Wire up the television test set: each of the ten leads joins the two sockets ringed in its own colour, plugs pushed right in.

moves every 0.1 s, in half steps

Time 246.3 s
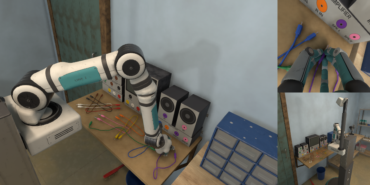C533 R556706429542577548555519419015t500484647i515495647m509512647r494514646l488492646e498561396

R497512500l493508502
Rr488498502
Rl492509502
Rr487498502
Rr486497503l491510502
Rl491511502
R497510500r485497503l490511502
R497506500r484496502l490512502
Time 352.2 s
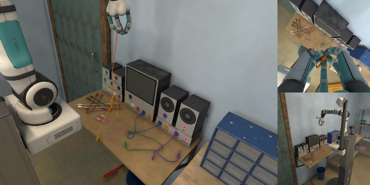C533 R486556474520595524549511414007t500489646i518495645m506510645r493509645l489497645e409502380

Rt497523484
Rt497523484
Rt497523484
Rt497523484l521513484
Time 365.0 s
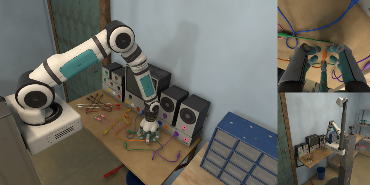C533 R528699440500600500548500412037t500474647i525492647m515521646r485521646l475492647e485546419

R499444499
R499448499
R499468499
hold
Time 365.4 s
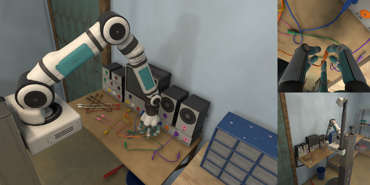C533 R528689440501600501548500412037t500474647i525492647m515521646r485521646l475492647e480539417

hold
hold
hold
hold
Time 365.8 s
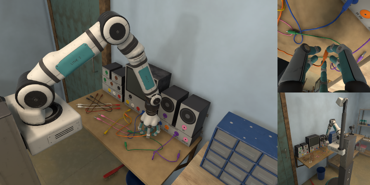C533 R528689440500600500548500412037t500474647i525492647m515521646r485521646l475492647e480539417

hold
R497498500
hold
hold
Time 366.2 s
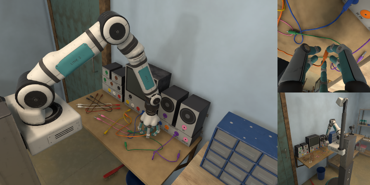C533 R528689440500600500548500412037t500474647i525492647m515521646r485521646l475492647e480539418

hold
hold
hold
hold
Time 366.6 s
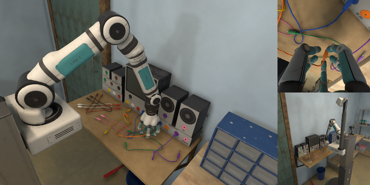C533 R528689440500600500548500412037t500474647i525492647m515521646r485521646l475492647e480539418

hold
hold
hold
hold
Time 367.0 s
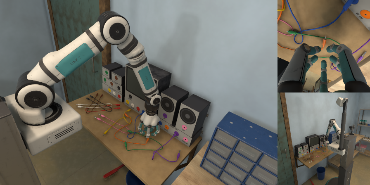C533 R528689440500600500548500412037t500474647i525492647m515521646r485521646l475492647e480539418

hold
hold
hold
R497498497500498497500t500502500i498501500l502501500
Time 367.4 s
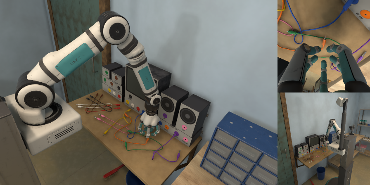C533 R528689440500600500548500412037t500474647i525492647m515521646r485521646l475492647e480539418

R496498496502494493500t500506500i495502500m498497501r503497501l505502500
R492500491506484483500i495502500m496494501r505494501l505502500
R489502486508478476500t500506500i495502500m494492500r504494500l505502500
R490502484506480477500t500506500i494502500m497495500r503495500l505502500
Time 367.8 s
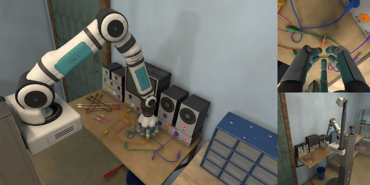C533 R527690438511599504557497418025t500480647i520494647m512517647r488517647l480493647e478536416

R493502487505484485500t500503499i496501499m498497499r501498499
R495502489503488486500t500506497i491503496m495493496r506492496l509503496
R493500490503488486500t500501500i498500500m499498500r502498500l502501500
R490500493504488487500t500504498i494502497m496495497r504495497l506502497
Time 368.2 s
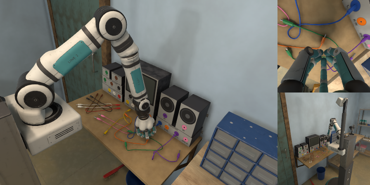C533 R526690436522597509565492424012t500485645i513496645m508511645r492511645l487496645e478535415

R493502487503488486500t500510495i487504492m492489492r508489492l514504492
R496502484503490486500t500499501i501499501m501502501r499501501l499499501
R495502486507490487500r497504503
R493502487512490489500i505499503
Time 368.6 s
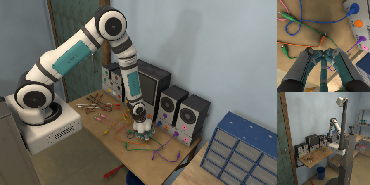C533 R525691434531594515570488430012t500486646i513496645m508511645r492511646l487496646e478535413

R492504483519492490500
R490508481526492492500
R490510481533494496500l499500500
R492514483538496502500
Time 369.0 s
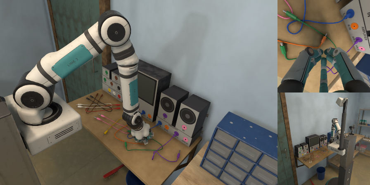C533 R524692431534588534574497432015t500484647i515495646m509513646r491513647l486495647e484538405

R493516484537496506500
R493518487532496508500
R496516493523498506500
R496510496513498504500
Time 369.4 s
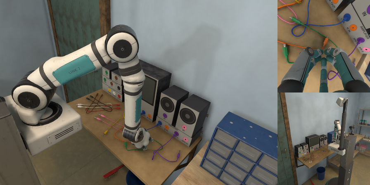C533 R523696429529579554574517435016t500484647i515495646m509513646r491513647l485495646e491546394

R496504499
hold
R499498499
hold
hold
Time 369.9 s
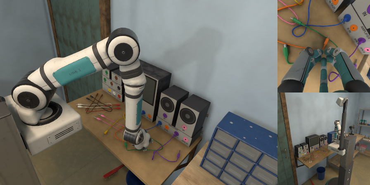C533 R522697429528578556575519436016t500484647i515495646m509513646r491513647l485495646e492547393

hold
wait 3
R504500510500498500500
R508500520500494500500
R509500524500492500500
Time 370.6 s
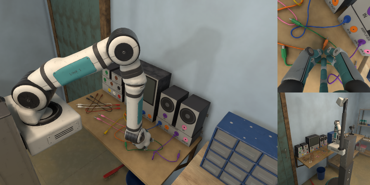C533 R524697431527578557576519438016t500484647i515495646m509513646r491513647l485495646e492547395

R509502527501492501500
R512504527501492499500
R512506527501490499500
R512506527500490500500
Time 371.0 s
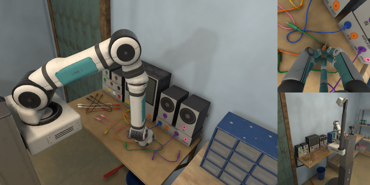C533 R526698438523578559580519443016t500484647i515495646m509513646r491513647l485495646e493550398

R509506524500492500500
R507508521500494500500
R507510519500494500500
R505512511
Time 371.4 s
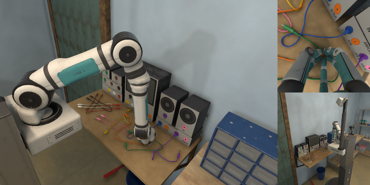C533 R528701443519578560583519448016t500484647i515495646m509513646r491513647l485495646e494553401

R503512506501498499500
R499514501
R499514499500500500500
R499516499
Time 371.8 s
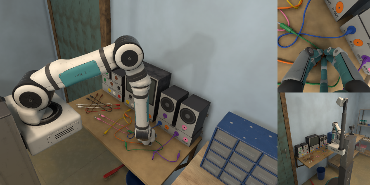C533 R529704444519577560584519449016t500484647i515495646m509513646r492514647l486494646e495556402

R497516500r498499500
R497512500l498503501
R497512500r495499501
Rl496504502
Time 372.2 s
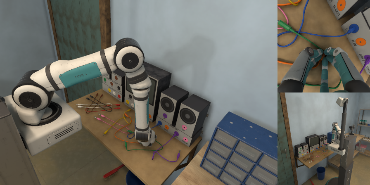C533 R529706444519578560584519449015t500484647i515495646m510513646r496513645l488492645e496558402

Rr493500502l495505502
Rm499500500r492500503
Rr491500503l494506502
Rr491499503
R497508500r490499503l493507503
R497510500r490498503
R497510500r489498503l492508503
R499512501r488498503
Rr487498502l491509503
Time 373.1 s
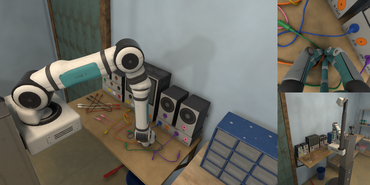C533 R529706444519577560584519449015t500484647i515495646m510513647r495514646l488492646e496558402

Rr486498503
Rl490510503
Rr485498503l489511503
R497510500r484498503
R497506500r483498503l489512503
R497502497r483497503l488513503
R495500491r483496502l489513502
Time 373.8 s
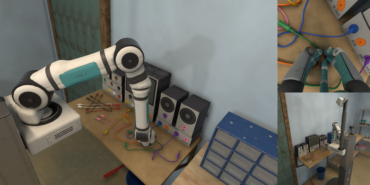C533 R529705444519577560584519449017t500484647i515495646m509513647r492515647l485492647e496558402

R492502483r484496501l490514502
R491500479r485495501l491514501
R489496480r486494500
R492488486r488492500
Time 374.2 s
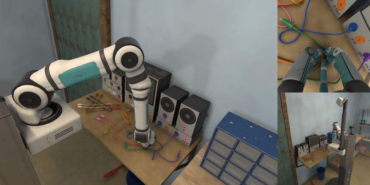C533 R528704441519577560584519449020t500484647i515495646m509513647r487517649l480495649e495556400

R495480491r490491499l496512499
R501468499500506500500r494489497l500511497
R511458503500514500500r498487495l505511496
R528464515500526500500r500485494l508512495
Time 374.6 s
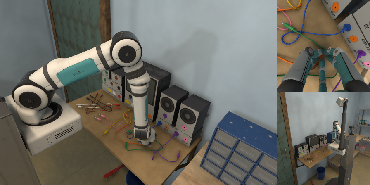C533 R529698440522578559581519444024t500484647i515495646m509513647r480518651l473497651e493550399

R545476526500534500500r502484493l510511494
R555486534501536499500r504483493l512511493
R557496536501534499500r505482492l513511492
R557502539500528500500r506482492l514511492
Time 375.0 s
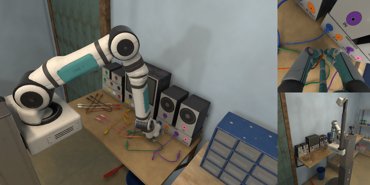C533 R541695447537577552564520425021t500484647i515495646m509513647r484516649l478495649e490549407

R554504542500524500500r506483492l514511492
R545506538501516499500r506483492l513512492
R531506529501510499500r504484492l512513492
R519502517r503484492
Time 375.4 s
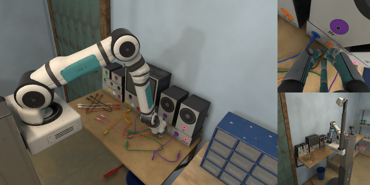C533 R552697455543577547553520418017t500484647i515495646m509513647r491514647l485493647e490553414

R510500507r501483492
Rr500483492l509514493
hold
R497498500r499483492l508514493
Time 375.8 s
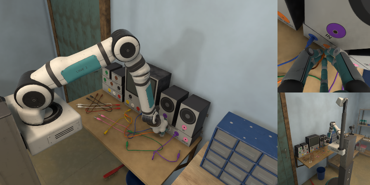C533 R553697457543577547553520418016t500484647i515495646m509513647r493514647l486493646e491554414

Rl507515494
Rr498482492
Rl507516494
Rr497482492
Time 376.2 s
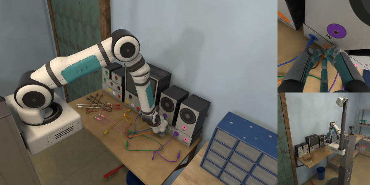C533 R553697457543577547553520418016t500484647i515495646m509513647r493514646l486493647e491554415

Rl507516493
Rl507517493
R499498499500502500500r496482492l506517493
R501500501499506499500r496481492
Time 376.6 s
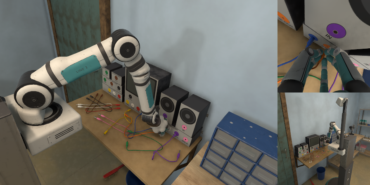C533 R553697457544577546552520417016t500484647i515495646m509513647r492514646l486493647e490554415

R503500503500508497500
R504500504r496481492l506518493
R504498504
R504498504r496480492
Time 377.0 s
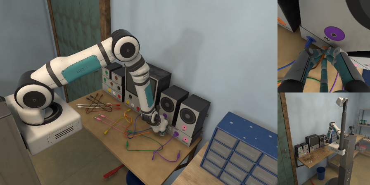C533 R554697458546576545550520415016t500484647i515495646m509513647r492514647l485494647e490554416

R503498503l506519492
R503498503r496480491
R503498503
Rr497479491l508519492
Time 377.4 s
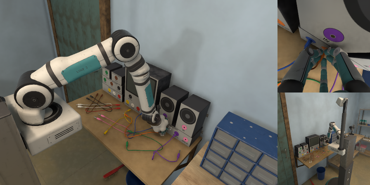C533 R555697458546577545550520415017t500484647i515495646m509513647r490515647l483494647e490555416

hold
Rr497478490
Rr498478490l509519491
Rl510519491
Rr498477490
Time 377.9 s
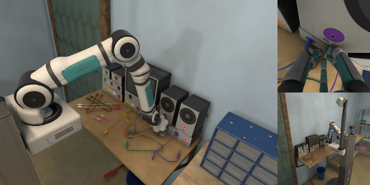C533 R555697458546577545550520415017t500484647i515495646m509513647r490514647l483494647e490555416

Rl510520491
Rr499477489l511520490
hold
Rr499476489
R499498499r500476488l512520490
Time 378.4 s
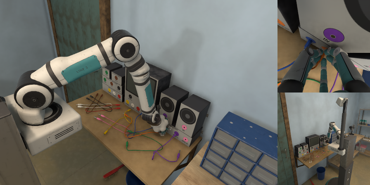C533 R555697458546577545550520415017t500484647i515495646m509513647r490514647l483494647e490555416

R494498494
R492498491
R490498490r500476488l512521489
R493496493r500475488
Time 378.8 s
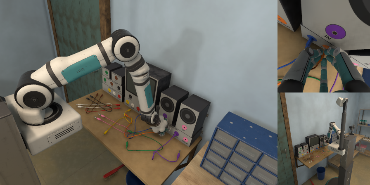C533 R553697457546577545550520415017t500484647i515495646m509513647r490514647l484494647e490554416

Rl512521489
R499498499r499475487
hold
Rr499475487l512521488
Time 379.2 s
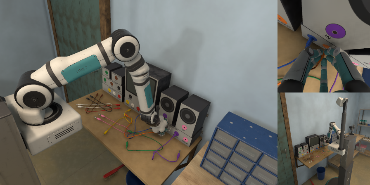C533 R553697457546576545550520415016t500484647i515495646m509513647r491514647l484494647e490554416

hold
Rr499475487l513522488
Rr499474487
hold
R500498500499502501500
R503498503497504503500r499474486l512522488
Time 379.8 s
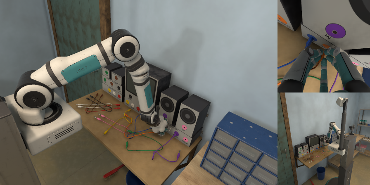C533 R553697457546577544549519415016t500484647i515495646m509513647r491514647l485494647e490554416

R504496504
R503498503l512523487
R503498503r498473486
R503498503
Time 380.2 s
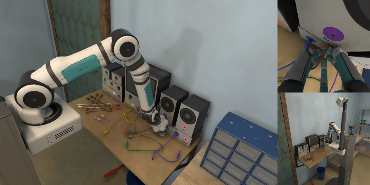C533 R555697458546578543548519414016t500484647i515495646m509513647r491514647l485494647e490554417

R503498503l512523487
R503498503
hold
R503498503500500500500
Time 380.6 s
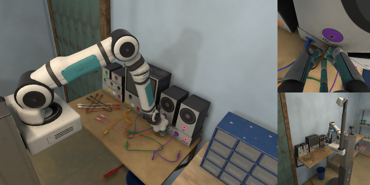C533 R555697458546578543548519414016t500484647i515495646m509513647r491514647l485494647e490554417

Rr498472485
Rl513524487
hold
hold
R499496499
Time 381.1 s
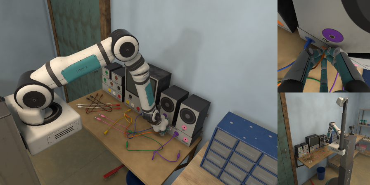C533 R555697458546578543548519414016t500484647i515496646m509513647r491514647l485494647e490554417

R494496494
R492498491
R490498490r497471485
R493498493l513525486
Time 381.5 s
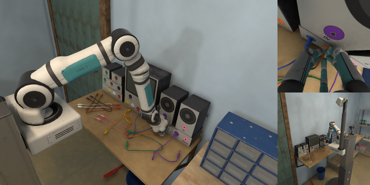C533 R554697457546578543548519414016t500484647i515496646m509513647r491514647l485494647e490553416

hold
Rr497471484
hold
hold
R500498500504496496500
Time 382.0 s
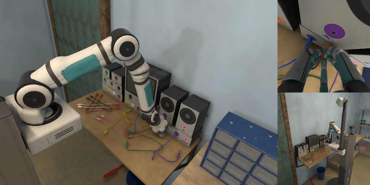C533 R554697457546577543548519415016t500484647i515496646m509513647r491514647l485494647e490553416

R500498503507494493500
R501498501504496496500r497470484l514526486
R503498503
R503498503l514526485
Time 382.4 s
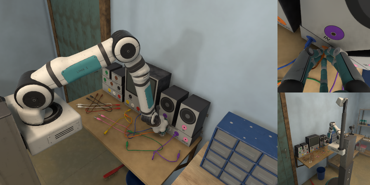C533 R554697458547575547551520416016t500484647i515496646m509513647r491514647l485494647e491555416

R503498503
R503498503
R503498503
hold
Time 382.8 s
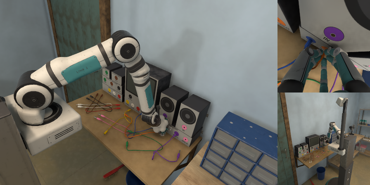C533 R555697458547575546551520416016t500484647i515496646m509513647r491514647l485494647e491555416

Rr497469483
hold
Rl514527484
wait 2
R499496499
R493496493
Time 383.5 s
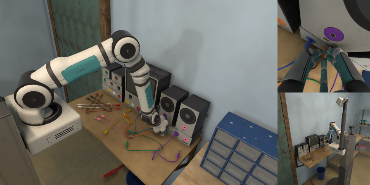C533 R555697458547575547551520416016t500484647i515496646m509513647r491514647l485494647e491555416

R488498487r496468483
R485500484
R490504484497498503500r496468482
R496510482494496506500l514527483
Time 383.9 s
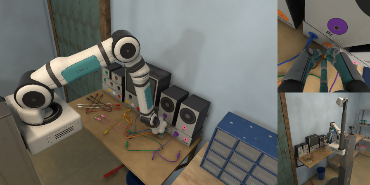C533 R552698455545577546551520417016t500484647i515496646m509513647r491514647l485494647e491554414

R500516483493496507500
R500518483493498507500
R500514489494498506500l514528483
R499510493
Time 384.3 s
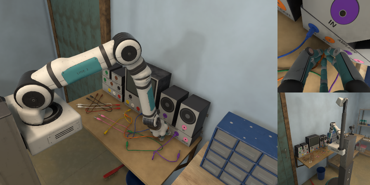C533 R553702452541581543552518417016t500484647i515496646m509513647r491514647l485494647e492556413

R499510496r496467482
R499514499
R497514500
R497512500
